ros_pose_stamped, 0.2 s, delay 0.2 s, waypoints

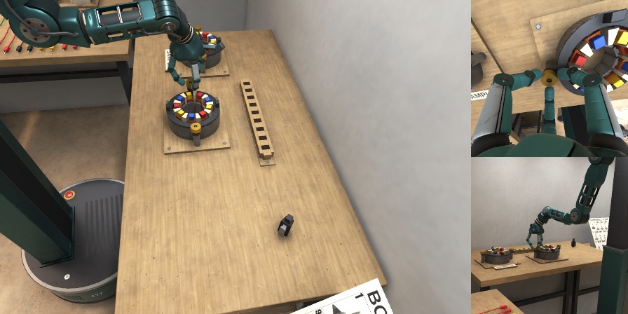R 507 34 89, 0 -1 -100, -76 -65 1, 31, tips 0 -24 152, 21 12 153, -21 12 152. Base. Camera 387 -712 665, 22 58 -78, 95 -30 5
pose: {position: {x: 0.5068, y: 0.0338, z: 0.0886}, orientation: {x: 0.908, y: -0.418, z: 0.000, w: 0.005}}
gripper: {position: 0.0313}
thumb: {thumb_x: 0.0000, thumb_y: -0.0239, thumb_z: 0.1517}
index: {index_x: 0.0209, index_y: 0.0121, index_z: 0.1525}
middle: {middle_x: -0.0206, middle_y: 0.0119, middle_z: 0.1520}
base: {forward: 0.0000, left: 0.0000, turn_left: 0.000}

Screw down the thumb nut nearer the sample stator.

pose: {position: {x: 0.5078, y: 0.0332, z: 0.0882}, orientation: {x: 1.000, y: 0.028, z: 0.000, w: 0.005}}
gripper: {position: 0.0338}
thumb: {thumb_x: 0.0000, thumb_y: -0.0254, thumb_z: 0.1528}
index: {index_x: 0.0213, index_y: 0.0122, index_z: 0.1527}
middle: {middle_x: -0.0218, middle_y: 0.0130, middle_z: 0.1522}
